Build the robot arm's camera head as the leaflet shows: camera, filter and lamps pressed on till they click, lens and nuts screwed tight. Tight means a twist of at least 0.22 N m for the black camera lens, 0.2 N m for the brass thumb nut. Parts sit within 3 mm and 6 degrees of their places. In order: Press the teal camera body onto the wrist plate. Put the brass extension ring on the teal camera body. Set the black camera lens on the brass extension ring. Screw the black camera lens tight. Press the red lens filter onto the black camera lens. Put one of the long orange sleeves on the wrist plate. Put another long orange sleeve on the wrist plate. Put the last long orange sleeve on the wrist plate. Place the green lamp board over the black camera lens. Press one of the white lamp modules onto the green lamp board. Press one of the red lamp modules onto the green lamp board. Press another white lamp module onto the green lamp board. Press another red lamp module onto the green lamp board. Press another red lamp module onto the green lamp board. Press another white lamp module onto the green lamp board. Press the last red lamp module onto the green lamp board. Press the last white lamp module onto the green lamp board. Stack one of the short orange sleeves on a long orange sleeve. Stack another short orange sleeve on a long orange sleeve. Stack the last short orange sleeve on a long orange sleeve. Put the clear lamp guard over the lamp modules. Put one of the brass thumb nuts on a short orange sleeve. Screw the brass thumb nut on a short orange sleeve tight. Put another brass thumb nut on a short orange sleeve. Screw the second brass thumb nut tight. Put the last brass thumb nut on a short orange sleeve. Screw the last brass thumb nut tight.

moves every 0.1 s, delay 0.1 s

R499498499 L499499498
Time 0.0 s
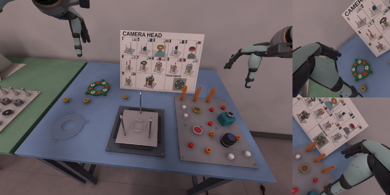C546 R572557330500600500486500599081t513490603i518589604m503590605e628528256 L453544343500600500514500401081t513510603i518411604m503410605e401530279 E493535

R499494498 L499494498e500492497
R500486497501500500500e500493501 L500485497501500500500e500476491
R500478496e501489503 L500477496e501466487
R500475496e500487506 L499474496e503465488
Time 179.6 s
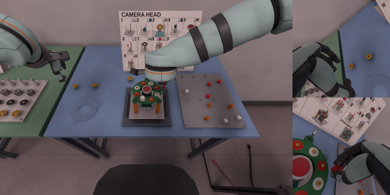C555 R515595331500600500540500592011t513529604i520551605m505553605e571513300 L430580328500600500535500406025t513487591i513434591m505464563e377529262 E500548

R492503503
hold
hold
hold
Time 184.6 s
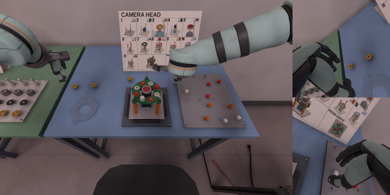C555 R537604342500600500547500588030t513518604i520561605m505560605e583518299 L429580328500600500535500406025t513487591i513434591m505464563e376529262 E500548

R537534512501507500500
R532528510501506500500
R524520507501504500500
R513510503
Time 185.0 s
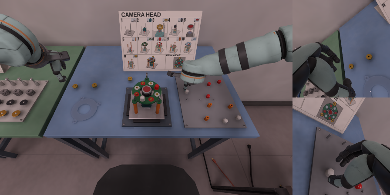C555 R551618347500600500555500583030t513518604i520561605m505560605e591528300 L429580328500600500535500406025t513487591i513434591m505464563e376529262 E500548

R504502500500501499500
hold
hold
hold
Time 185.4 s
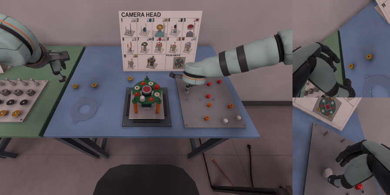C555 R553620348501600500557500582030t513518604i520561605m505560605e592530300 L430580328500600500535500406025t513487591i513434591m505464563e376529262 E500548

hold
R500499499
R499498499
hold
hold
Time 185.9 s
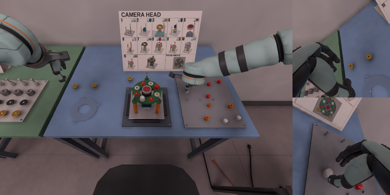C555 R553620348501600500557500582030t513518604i520561605m505560605e591530300 L430580328500600500535500406025t513487591i513434591m505464563e376529262 E500548

hold
R501507500501500501500
R501514500501500502500
R500514500
R500512499
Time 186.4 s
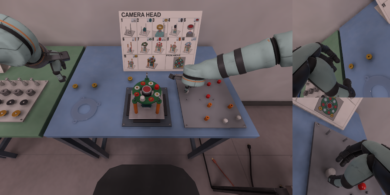C555 R553623348500600500557500582030t513518604i520561605m505560605e592533301 L430580328500600500535500406025t513487591i513434591m505464563e376529262 E500548

hold
R501501498
hold
hold
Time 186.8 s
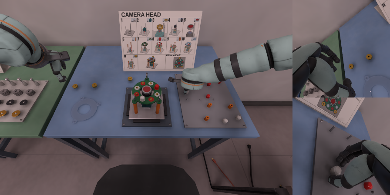C555 R553627348499600500557500582030t513518604i520561605m505560605e591535301 L430580328500600500535500406025t513487591i513434591m505464563e376529262 E500548

Rt500503500i500499500m500497500
Rt500505500i500496500m500495500
Rm500495500
Rt500504500m500495500
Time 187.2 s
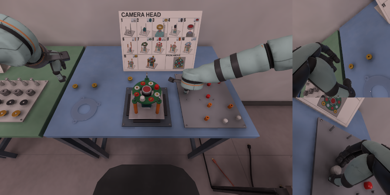C555 R553627348499600500557500582024t513521604i520558605m505557605e591535302 L430580328500600500535500406025t513487591i513434591m505464563e376529262 E500548

Rt500504500i500497500m500495500
Ri500497500m500495500
Rt499504500i500497500m500495500
Rt499502500i500497500m500499500
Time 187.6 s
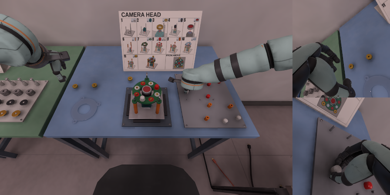C555 R553627348499600501557500582016t513525605i520555605m505552606e591535302 L430580328500600500535500406025t513487591i513434591m505464563e376529262 E500548

Rt499499500i500496501
hold
Ri500495500
Ri500493500
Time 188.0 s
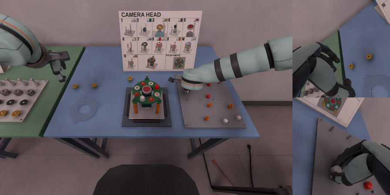C555 R553627348499600501557500582015t513524605i520551606m505552606e591535302 L430580328500600500535500406025t513487591i513434591m505464563e376529262 E500548

hold
Rt500503499i500499499m500499499
Rt501508498i499498498m500497498
Rm500497499
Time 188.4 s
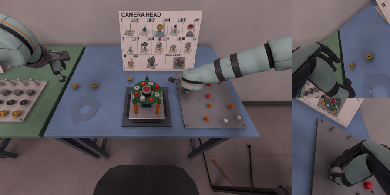C555 R553627348499600501557500582013t512524605i520547606m505551605e591535302 L430580328500600500535500406025t513487591i513434591m505464563e376529262 E500548

hold
Rt501507499i499496499
Rm500496499
Rt501507498
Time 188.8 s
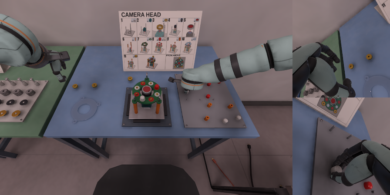C555 R553627348499600500557500582012t512525604i520548605m505551605e591535302 L430580328500600500535500406025t513487591i513434591m505464563e376529262 E500548

hold
R500497499t501508498
R500489500
R500479499
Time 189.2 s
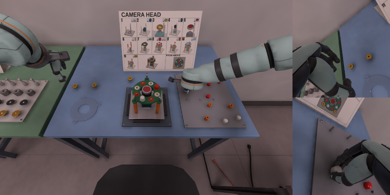C555 R553626348499600500557500582011t512525604i520548606m506551605e591535301 L430580328500600500535500406025t513487591i513434591m505464563e376529262 E500548

R497466498
R491456497500502500500
R476460494500508500500t501508498i499495498m499496498
R461469492499514500500t501509498m499495498
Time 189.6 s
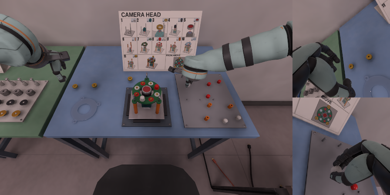C555 R549611347499600501559500581011t513525604i520548606m506551605e592526299 L429580328500600500535500406025t513487591i513434591m505464563e376529262 E500548

R453474491499516499500t501511497i499494498m500494497
R450476490500516499500i499495498m500495498
R450477490500516500500
R451477489500517500500
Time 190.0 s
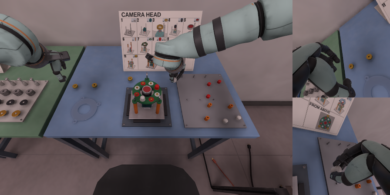C555 R529600343500600501576500564011t512526604i520548605m505550605e574520302 L430580328500600500535500406025t513487591i513434591m505464563e377529262 E500548

R452479489500517500500
R455484490500515501500
R469499493500510501500
R484512496500505500500
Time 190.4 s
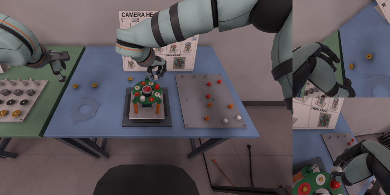C555 R509593339500600501590500545011t513526604i520548605m505550605e552518303 L430580328500600500535500406025t513487591i513434591m505464563e377529262 E500548

R496511498
hold
Rt501507498i499497499m500496498
hold
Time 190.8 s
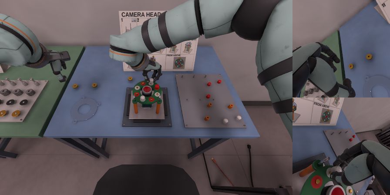C555 R506597339500600500591500542011t513526604i520548605m505550605e547521303 L430580328500600500535500406025t513487591i513434591m505464563e377529262 E500548

hold
Rm500497499
R501499500499500500500
R500500500497500500500
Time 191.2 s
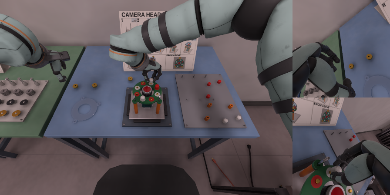C555 R506597339500600500591500542011t513525604i520548605m505550605e547521303 L430580328501600500535500406025t513487591i513434591m505464563e377529262 E500548

R500501500496500500500
R501501500497500499500
R501502499
R501504499
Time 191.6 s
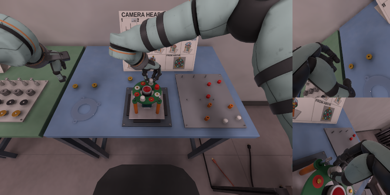C555 R506598339501600495591501542011t513525604i520548605m505550605e546522304 L430580328501600500535500406025t513487591i513434591m505464563e377529262 E500548

R501503499
hold
hold
Rt500508498i500496499m500496498
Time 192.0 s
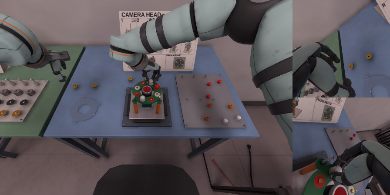C555 R506599339501600496591501542011t513525604i520548605m505550605e545523304 L430580328501600500535500406025t513487591i513434591m505464563e377529262 E500548

Rt500507498
hold
Ri499497499
hold
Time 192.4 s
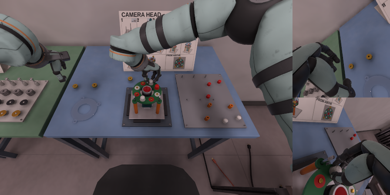C555 R506599339501600496591501542011t512525604i520548605m506550605e545523304 L430580328501600500535500406025t513487591i513434591m505464563e377529262 E500548

hold
hold
R502499498
Re502505503
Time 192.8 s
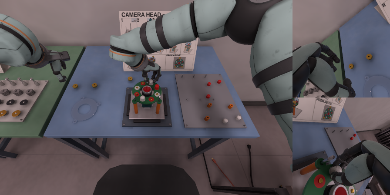C555 R506599339501600496591501542011t512525604i520548605m506550605e545523304 L430580328501600500535500406025t513487591i513434591m505464563e377529262 E500548

hold
R501498499
hold
R501500499
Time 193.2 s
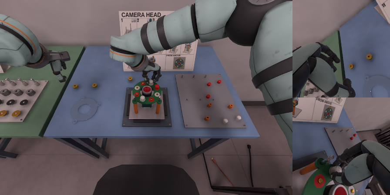C555 R506599339501600496591501542011t512525604i520548605m506550605e546524304 L430580328501600500535500406025t513487591i513434591m505464563e377529262 E500548

R501501499
R501501499
R501501499
R501501499
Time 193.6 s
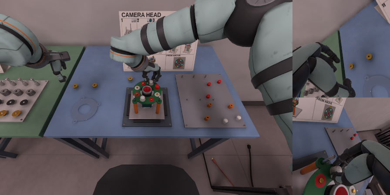C555 R506600339501600496591501542011t512525604i520548605m505550605e546525305 L430580328501600500535500406025t513487591i513434591m505464563e377529262 E500548

Rt500508498i499496499
Rt500510497m499495498
R501500499499500500500t500508499m500496499
Rt500502500i500499500m500499500
Rt500499500i500501500m501500500
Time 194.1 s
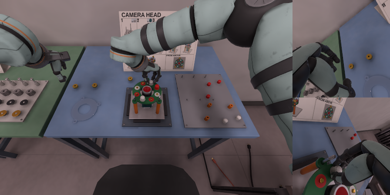C555 R506600339501600495591501542011t512525604i520548606m505550605e546525305 L430580328501600500535500406025t513487591i513434591m505464563e377529262 E500548

Rt500498500i500502500m500501500
Rt500498500i500502500m500502500
Rt500498500i500503500m500503500
Rt501495500i500508500m500506500
Rt501497500i500511500
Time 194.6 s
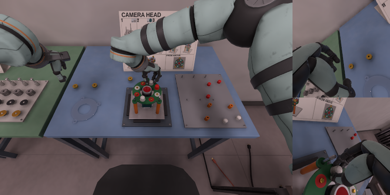C555 R506600339501600495591501542016t512523605i520549606m506553605e546525305 L430580328501600500535500406025t513487591i513434591m505464563e377529262 E500548

Rt501499500i500511499
Ri500504500
Ri500499500m500501500
hold
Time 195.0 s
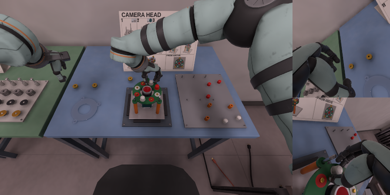C555 R506600339501600495591501542026t513520605i520560605m506558605e546525305 L430580328501600500535500406025t513487591i513434591m505464563e377529262 E500548

hold
hold
R501487499
R505477499
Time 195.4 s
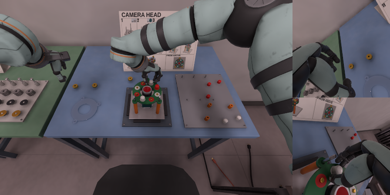C555 R506600339501600495591501542025t513521605i520558605m506558605e546525305 L430580328501600500535500406025t513487591i513434591m505464563e377529262 E500548

R520478502501495501500
R537485505501490501500t500497500i500503500m500502500
R548492507501488500500
R551496508501487500500i500502500m500502500
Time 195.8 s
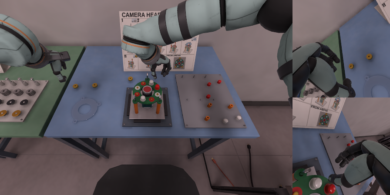C555 R517592341501600496586501551027t513520605i520559605m506559605e556518303 L430580328501600500535500406025t513487591i513434591m505464563e377529262 E500548

R551498508501487501500t500499500
R551499507502487501500
R550500507502487500500
R550501508501487500500
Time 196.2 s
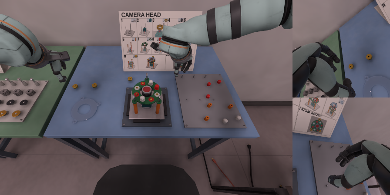C555 R539592345500600499574501568030t513518605i520560605m506560605e578514299 L430580328501600500535500406025t513487591i513434591m505464563e376529262 E500548

R550505510501487500500
R549510511501486500500
R547515512501486500500
R545518513501487500500
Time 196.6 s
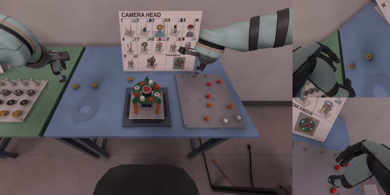C555 R560596351500600500558500582030t513518605i520560605m506560605e597517291 L430580328501600500535500406025t513487591i513434591m505464563e376529262 E500548

R543521514500487500500
R542523514500487500500
R542524514501487501500
R541524514501487501500
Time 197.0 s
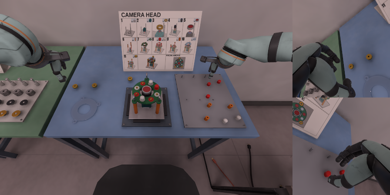C555 R579606357500600499540501592030t513518605i520560605m506560605e610524285 L429580328501600500535500406025t513487591i513434591m505464563e376529262 E500548

R541525514501487500500
R540524514501487500500
R533518512501490500500
R523512508501493500500
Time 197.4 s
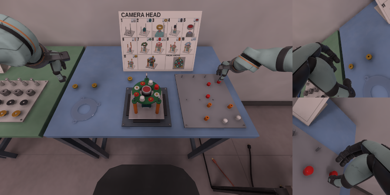C555 R596617364500600499521501598030t513518605i520560605m506560605e615533282 L429580328500600500535500406025t513487591i513434591m505464563e376529262 E500548

R511506504501496500500
R503501501
hold
hold
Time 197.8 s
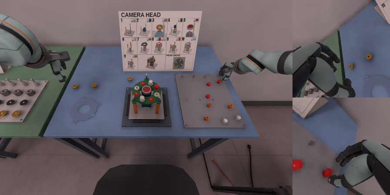C555 R601620366500600500516500599030t513518605i520560605m506560605e616536283 L429580328500600500535500406025t513487591i513434591m505464563e376529262 E500548

hold
hold
R498499499
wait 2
R499498499
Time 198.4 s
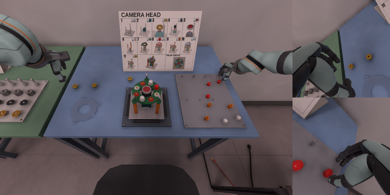C555 R600620366500600500516500599030t513518605i520560605m506560605e616536283 L429580328500600500535500406025t513487591i513434591m505464563e376529262 E500548

hold
R499500499
R499506498
R499512498499500500500
R500513499
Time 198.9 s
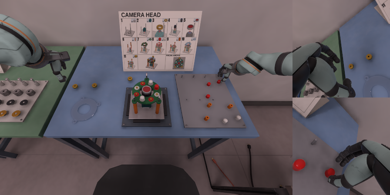C555 R600622366500600500516500599030t513518605i520560605m506560605e616537283 L429580328500600500535500406025t513487591i513434591m505464563e376529262 E500548

R500510499
R499505499
hold
hold
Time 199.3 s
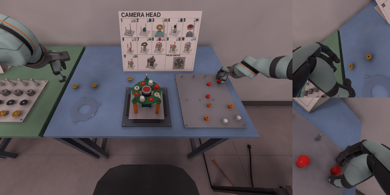C555 R600627365500600499516501599030t513518605i520560605m506560605e615540285 L429580328500600500535500406025t513487591i513434591m505464563e376529262 E500548

hold
Rt500506500i500495500m500495500
hold
Ri500495500m500495500
Rt500505500i500495500m500495500
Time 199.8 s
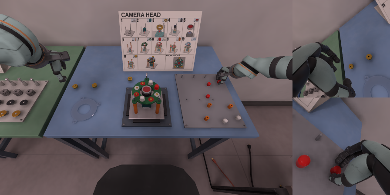C555 R600627366500600499516501599021t513522605i520556605m506556605e615540285 L429580328500600500535500406025t513487591i513434591m505464563e376529262 E500548

Rt500504500i500495500m500495500
Rt500505500i500495500m500495500
Rt500503500i500495500
Rt500500499i500495500m500500499
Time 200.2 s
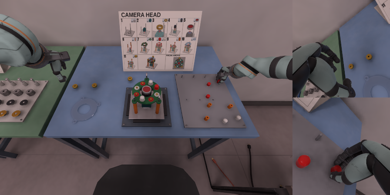C555 R600627366500600499516501599013t513526605i520551606m506552606e615540285 L429580328500600500535500406025t513487591i513434591m505464563e376529262 E500548

Rt500503499i500499499m500498499
Rt500508498i499498499m500496499
Rt501511498i499498499m499495499
hold
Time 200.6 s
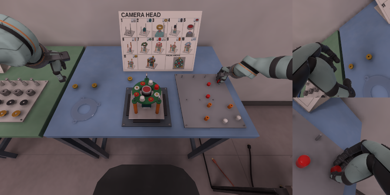C555 R600627366500600499516501599012t513526605i520550605m506552606e615540285 L429580328500600500535500406025t513487591i513434591m505464563e376529262 E500548

Ri500496499
Rm500495498
hold
hold
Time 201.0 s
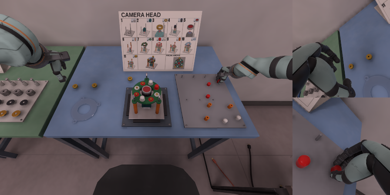C555 R600626366500600499516501599011t513527605i520550606m505552606e615540285 L429580328500600500535500406025t513487591i513434591m505464563e376529262 E500548

hold
R500490499
R498481498
R486477493500498500500
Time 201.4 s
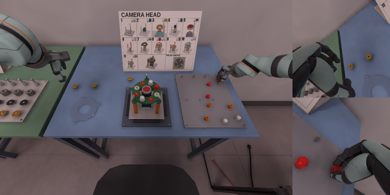C555 R600624365500600499516501599011t513527605i521550606m505552606e615539284 L429580328500600500535500406025t513487591i513434591m505464563e376529262 E500548

R472476488500496500500
R461479485500495500500
R455482483500494500500t500510496i499496498m500494497
R453483482500493500500t500511496i498495498
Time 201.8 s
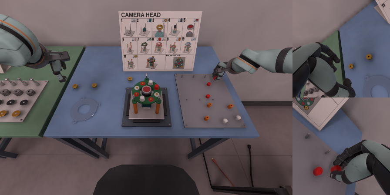C555 R587615361500600500510500599011t513527605i521550606m505552606e616533282 L429580328500600500535500406025t513487591i513434591m505464563e376529262 E500548

R453484482500494500500
R453484482499494501500
R453484482499494501500
R453484481500493500500e484487511
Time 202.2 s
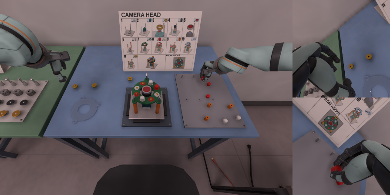C555 R566608353500600500501500600011t513527604i520550605m505551605e614529283 L429580328500600500535500406025t513487591i513434591m505464563e376529262 E500548

R453483482500493500500
R454484482499494500500
R454484482499494501500
R453484482500494501500
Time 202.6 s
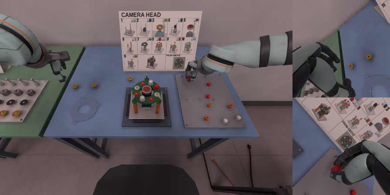C555 R546602345500600500491500600011t513527604i519550605m505551605e606523288 L430580328500600500535500406025t513487591i513434591m505464563e376529262 E500548

R454484482500493500500
R454483482500493500500
R454483481500494501500
R454484482500494501500
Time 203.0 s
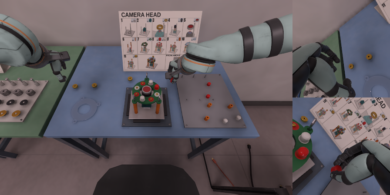C555 R525595337500600500481500598011t513527604i519550605m505551605e596518294 L430580328500600500535500406025t513487591i513434591m505464563e376529262 E500548

R454484482500494500500
R454484482499494500500
R455486482499493501500
R457496482500493501500
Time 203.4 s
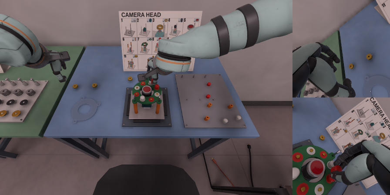C555 R505589329500600499473501596011t513527604i519550605m505551605e581514298 L430580328500600500535500406025t513487591i513434591m505464563e377529262 E500548

R462508485501494501500
R476518490
R491522495
R499514498t500510497i500496499m500495498
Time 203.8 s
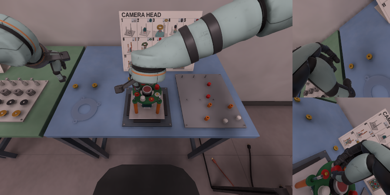C555 R491594324500600500466500594011t513527604i519550605m505551605e567516302 L430580328501600500535500406025t513487591i513434591m505464563e377529262 E500548

R502504499t500508498i500497499
hold
hold
hold
